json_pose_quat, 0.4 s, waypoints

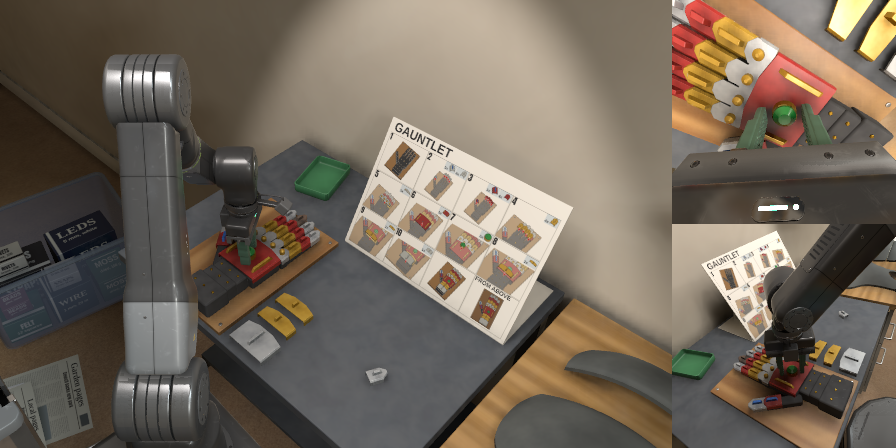R 419 290 53, -1 0 -100, -78 -62 0, 42. Base. Camera -113 -556 1057, 49 53 -69, 73 -68 0
{"arm": {"position": [0.419, 0.290, 0.053], "rotation": [0.000, -0.900, 0.435, 0.003], "gripper": 0.042}, "base": [0.000, 0.000, 0.000]}

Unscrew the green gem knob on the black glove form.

{"arm": {"rotation": [0.000, -0.901, 0.435, -0.001], "gripper": 0.000}, "base": [0.000, 0.000, -0.001]}
